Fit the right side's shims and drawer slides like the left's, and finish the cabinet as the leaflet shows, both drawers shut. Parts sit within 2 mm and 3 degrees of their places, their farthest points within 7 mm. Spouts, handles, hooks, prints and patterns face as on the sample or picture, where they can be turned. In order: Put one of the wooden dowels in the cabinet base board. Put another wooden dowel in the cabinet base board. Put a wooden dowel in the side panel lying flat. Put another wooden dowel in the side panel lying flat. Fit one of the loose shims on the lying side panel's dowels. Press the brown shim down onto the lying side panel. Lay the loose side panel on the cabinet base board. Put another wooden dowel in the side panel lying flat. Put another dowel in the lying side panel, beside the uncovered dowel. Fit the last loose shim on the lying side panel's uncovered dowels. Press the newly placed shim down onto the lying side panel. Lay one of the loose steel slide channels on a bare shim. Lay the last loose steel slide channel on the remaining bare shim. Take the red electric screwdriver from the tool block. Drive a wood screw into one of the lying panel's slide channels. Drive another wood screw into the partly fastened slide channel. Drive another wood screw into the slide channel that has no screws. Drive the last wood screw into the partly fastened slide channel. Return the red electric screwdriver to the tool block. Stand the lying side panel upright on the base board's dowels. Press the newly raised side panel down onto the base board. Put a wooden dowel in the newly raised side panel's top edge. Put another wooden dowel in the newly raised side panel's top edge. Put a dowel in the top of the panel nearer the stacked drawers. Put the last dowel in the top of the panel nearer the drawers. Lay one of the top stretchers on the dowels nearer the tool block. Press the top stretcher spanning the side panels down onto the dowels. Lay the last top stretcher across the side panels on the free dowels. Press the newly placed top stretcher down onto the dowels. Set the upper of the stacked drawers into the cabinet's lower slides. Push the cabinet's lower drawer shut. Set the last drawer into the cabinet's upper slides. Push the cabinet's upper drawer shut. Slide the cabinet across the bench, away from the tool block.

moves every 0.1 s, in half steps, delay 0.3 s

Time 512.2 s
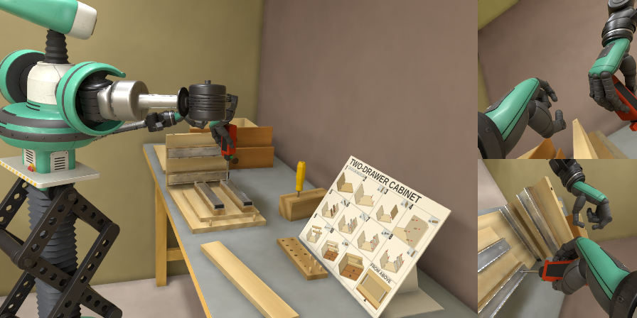C516 R492603648532592523449497586035t502515623i521563624m504567624r488572621l471566609e481546537 L477588680592539509461592496010t517471606i518435608m507456574r490460566l479461560e342608672

R502520499
R502520499
hold
R502522499
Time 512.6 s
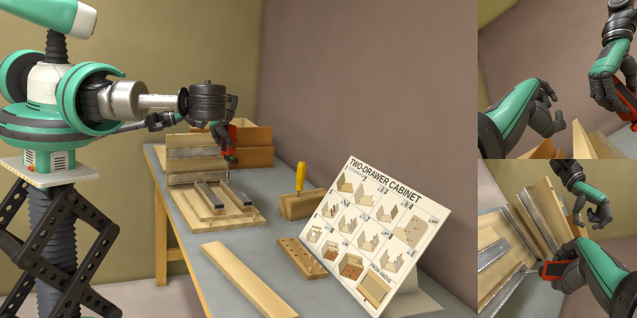C516 R492603648532592522449497586035t503515623i522563624m505567624r488572621l471566609e481546537 L477588680592539509461592496010t517471606i518435608m507456574r490460566l479461560e342608672

R502524499
hold
R502526499
Re501498504
